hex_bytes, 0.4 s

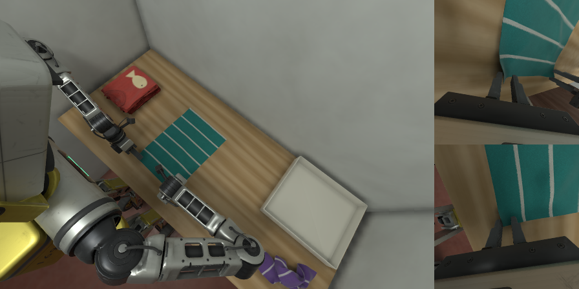R -121 846 106, -12 99 9, 64 0 77, 20. L -282 840 249, 39 86 -32, 66 -50 -55, 20. Base. Camera 1653, 7 94 35, 100 -8 0

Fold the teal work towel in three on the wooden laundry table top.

82B7F97038D77D1812CA98007CC6DF8147F983CCB0800800800
